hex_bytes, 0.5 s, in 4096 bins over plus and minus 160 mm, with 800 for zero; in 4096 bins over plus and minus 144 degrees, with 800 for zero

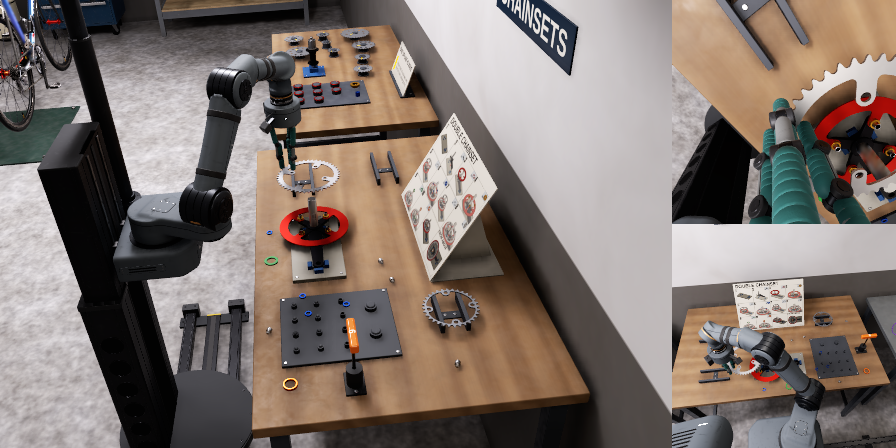R -189 930 1680, 0 100 2, 97 0 23, 24. Base. Camera 1070, -3 57 82, 100 5 0

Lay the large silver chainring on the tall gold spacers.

36F8B69878038028EEFFF800800800
